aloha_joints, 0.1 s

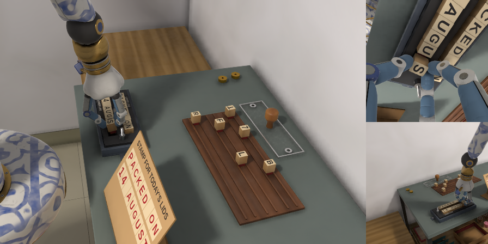R joints -47 23 -6 132 -14 17 55, 358 225 857, 18 1 -98, 98 -2 18, 15, tips 0 -29 147, 8 5 148, -8 5 147. Torso joints 526. Base. Camera 270 -631 1499, 23 76 -61, 96 -27 3
[-0.812, 0.408, -0.102, 2.296, -0.239, 0.305, 0.961, 0.11, 0.000, -0.029, 0.147, 0.008, 0.005, 0.148, -0.008, 0.005, 0.147, 0.526, 0.000, 0.000, 0.000]

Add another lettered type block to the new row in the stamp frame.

[-0.817, 0.411, -0.105, 2.298, -0.240, 0.300, 0.965, 0.00, 0.000, -0.023, 0.145, 0.005, 0.000, 0.146, -0.007, 0.003, 0.146, 0.526, 0.000, 0.000, 0.000]
